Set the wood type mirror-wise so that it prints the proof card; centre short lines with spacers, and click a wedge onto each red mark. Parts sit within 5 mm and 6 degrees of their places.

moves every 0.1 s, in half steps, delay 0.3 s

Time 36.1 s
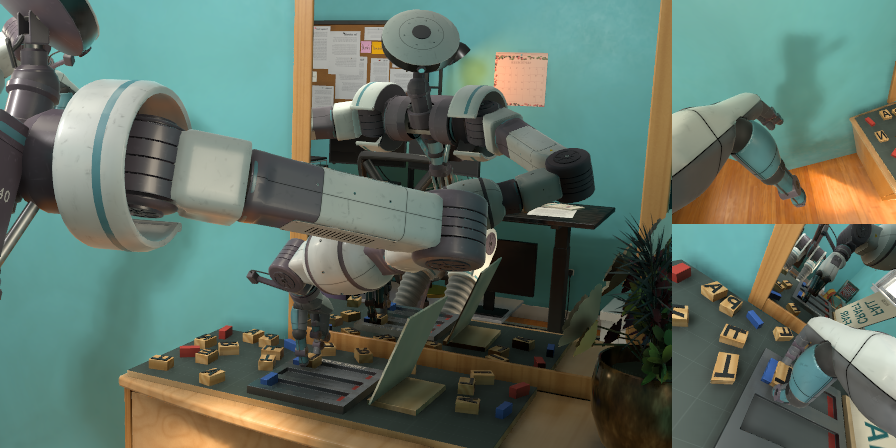C510 R492651686501600500544500590024t521527653i522587655m509556578e550561576 L353544721501600500475500403119t522514652i530370654m506370654e259551652

Ri500501500
R500498500t500495500i499505500m500500501
R500494500t500492500i499510500m500499506
R501476498t500492500m500500507
R508456493502500501500m500500507
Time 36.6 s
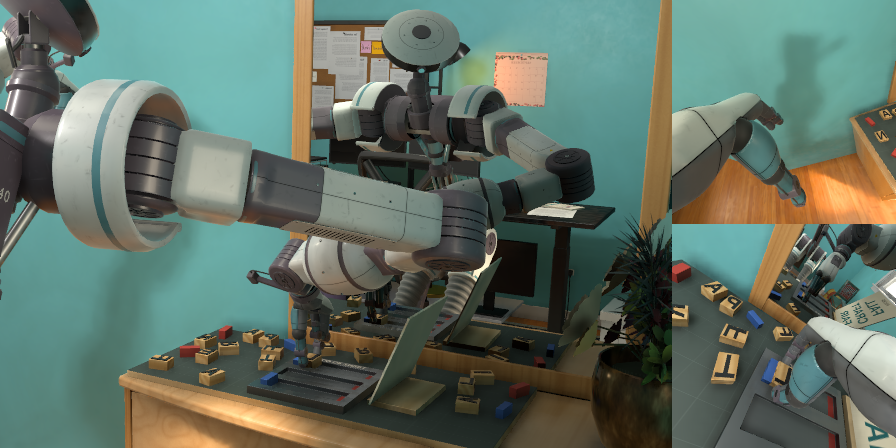C510 R492651686501600499544500590028t521525653i522590655m509556578e550561576 L353544721501600500475500403119t522514652i530370654m506370654e259551652

R531446474502496504500m500500507
R556446452502492507500m500499506
R575446447503492510500m500499505e532450398
R586450453504494508500e526450400
R587448464502494507500t500501500m500500502
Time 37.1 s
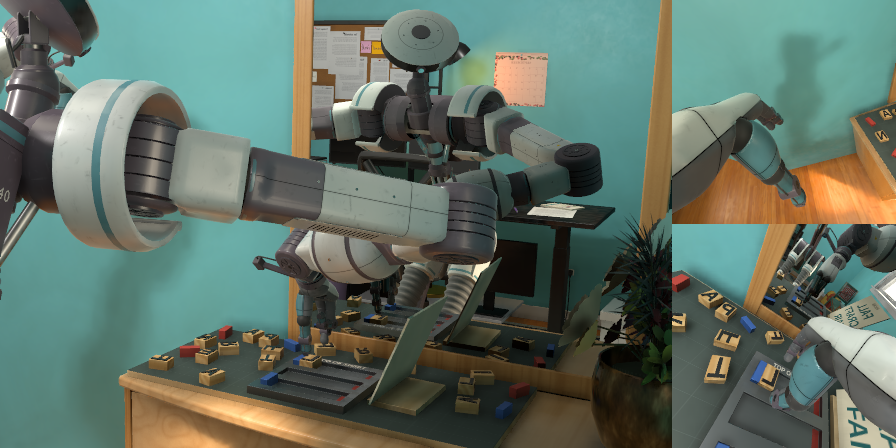C510 R496642683499600501542500591040t521516653i521599655m509555589e552558570 L352544722501600500475500403119t522514652i530370654m506370654e259551652

R586444472
R587440477500498503500
R585438480500498503500
R585436483500498503500
R586438482500498503500
